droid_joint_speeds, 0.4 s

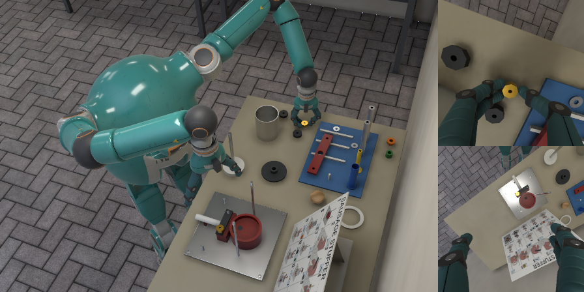R joints 134 40 -83 58 119 -109 -39, 501 -66 451, 0 0 -100, 0 100 0, 126, tips 0 -75 146, 12 74 147, -12 74 147. L joints 81 118 -113 120 -91 44 61, 234 524 20, 0 1 -100, 70 71 0, 21, tips 0 21 145, 12 -18 147, -12 -19 146. Torso joints 466. Base. Camera 1136 -407 1463, -55 33 -77, 60 79 -10

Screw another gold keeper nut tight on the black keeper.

[0.00, 0.00, 0.00, 0.00, 0.00, 0.00, 0.00, 0.00, 0.000, 0.000, 0.000, 0.000, 0.000, 0.000, 0.000, 0.000, 0.000, 0.00, 0.00, 0.00, 0.00, 0.00, 0.00, 0.00, 0.97, 0.000, -0.013, -0.004, 0.000, 0.007, -0.003, 0.000, 0.008, -0.004, 0.000, 0.000, 0.000, 0.000]
